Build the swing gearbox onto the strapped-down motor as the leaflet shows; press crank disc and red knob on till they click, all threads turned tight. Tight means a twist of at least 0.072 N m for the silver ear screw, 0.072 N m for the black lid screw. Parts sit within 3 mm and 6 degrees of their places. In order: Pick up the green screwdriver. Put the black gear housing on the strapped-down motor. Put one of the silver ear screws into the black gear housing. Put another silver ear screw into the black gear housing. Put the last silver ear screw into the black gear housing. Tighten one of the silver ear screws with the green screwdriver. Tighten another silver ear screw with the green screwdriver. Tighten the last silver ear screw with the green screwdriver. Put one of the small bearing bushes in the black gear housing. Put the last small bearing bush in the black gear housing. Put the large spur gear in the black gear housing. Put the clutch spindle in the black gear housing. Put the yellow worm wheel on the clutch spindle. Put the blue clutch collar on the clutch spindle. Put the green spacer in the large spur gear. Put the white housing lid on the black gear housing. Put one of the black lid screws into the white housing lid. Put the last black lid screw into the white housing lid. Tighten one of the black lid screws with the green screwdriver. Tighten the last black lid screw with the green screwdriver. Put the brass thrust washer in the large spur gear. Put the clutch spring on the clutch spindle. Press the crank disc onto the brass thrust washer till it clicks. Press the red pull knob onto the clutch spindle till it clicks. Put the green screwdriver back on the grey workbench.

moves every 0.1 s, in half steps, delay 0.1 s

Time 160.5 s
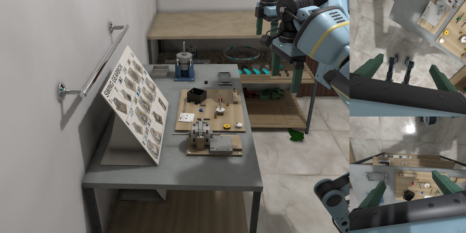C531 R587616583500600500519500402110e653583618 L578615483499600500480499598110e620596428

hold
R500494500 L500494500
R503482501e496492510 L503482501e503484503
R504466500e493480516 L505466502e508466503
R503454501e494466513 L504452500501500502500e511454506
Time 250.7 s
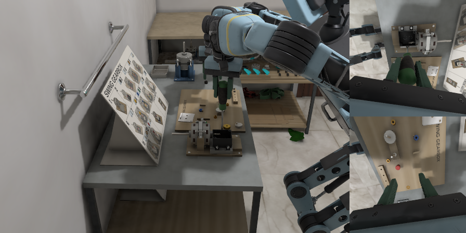C531 R536654578500600500400500509052e586606637 L537637506500600500407500536033e563571434

L500504500502596499500e463570479
L499504498502614499500
L500504500502616499500
L500504500502616499500
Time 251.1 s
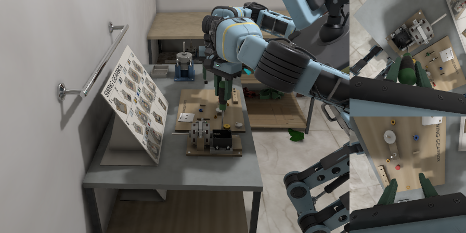C531 R536654578500600500400500509052e586606637 L537636506500600500440500580033e558580432

L500504500502618499500e490524497
L500504500502616499500
L500504500500618500500
L500504500500612500500e493520497
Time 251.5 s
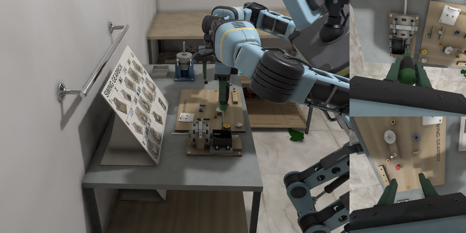C531 R536654578500600500400500509052e586606637 L537636506500600500532500595033e556586431

L499504498500610500500e497508500
L500504500500610500500
L500504500500614500500e494518499
L499504498500616500500
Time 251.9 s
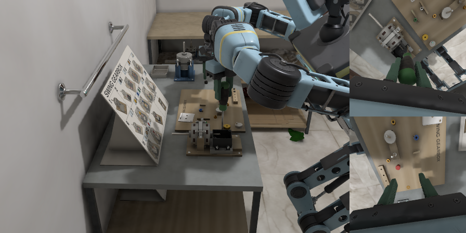C531 R536654578500600500400500509052e586606637 L537637506500600500586500550033e555590431

L499504498502618499500e494518499
L499504498500616500500
L500504500500616500500
L498504501500618500500e496518501
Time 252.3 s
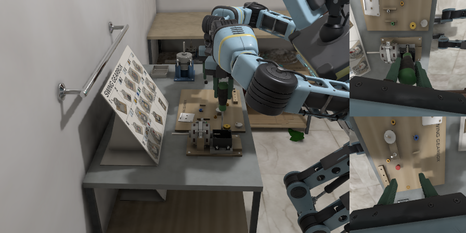C531 R536654578500600500400500509052e586606637 L537637506500600500590500457033e553594431

L498504501500616500500
L500504500500618500500
L500504500500616500500e496518501
L497504500502618499500
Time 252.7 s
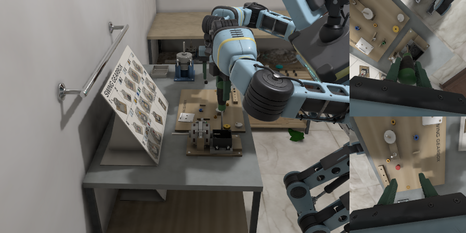C531 R536654578500600500400500509052e586607637 L537637506500600500526500403033e552598432

L498504501502614499500e498510501
L500498500500576500500
L500492500e497510502
L500490500500468500500e500502503
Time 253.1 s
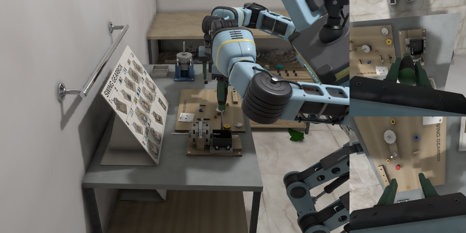C531 R536654578500600500400500509052e586607637 L537637506500600500462500407033e552600432

L500494500500416500500
L500498500498390501500
L500498500498384501500
L500500500500384500500e505480497
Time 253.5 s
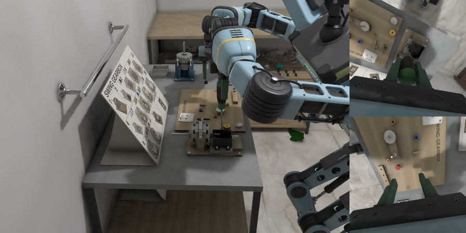C531 R536654578500600500400500509052e586606637 L537635506500600500511500401033e552600432

L500500500500384500500
L502498499498384501500
L501498502498386501500
L501498502500384500500e504482499
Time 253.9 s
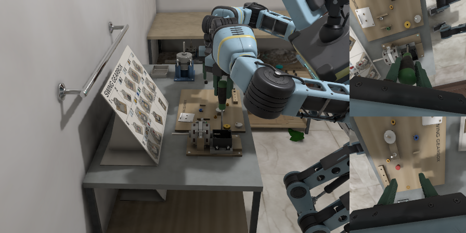C531 R536654578500600500400500509052e586607637 L537635506500600500588500453033e553596432

L500500500500384500500
L500500500498384501500e508476497
L500500500498384501500
L501498502500384500500
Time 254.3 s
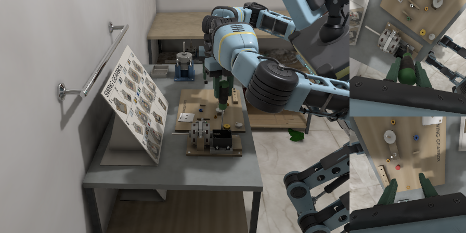C531 R536654578500600500400500509052e586606637 L537635506500600500593500536033e554592431

L500498500500382500500e508478497
L500500500498384501500
L500500500498384501500e510472500
L500500500500384500500
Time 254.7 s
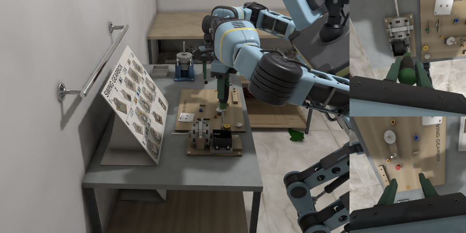C531 R536654578500600500400500509052e586606637 L537635506500600500533500595033e555588431

L497498500501384502500
L500500500500384500500e511474502
L500498500498384501500
L500498500498386501500
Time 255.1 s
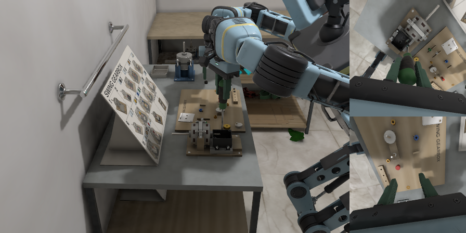C531 R536654578500600500400500509052e586606637 L537635506500600500458500591033e557583431

L500500500500388500500e512474504
L500500500500424500500
L500498500500468500500
hold
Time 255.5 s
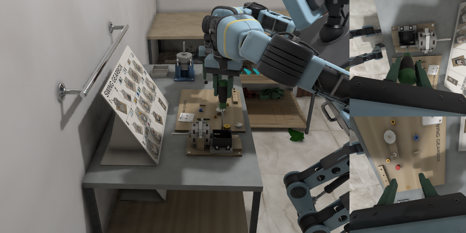C531 R536654578500600500400500509052e586606637 L537635506500600500407500536033e560577432

hold
L500508500
L500514500498508501500
L500510500498548501500
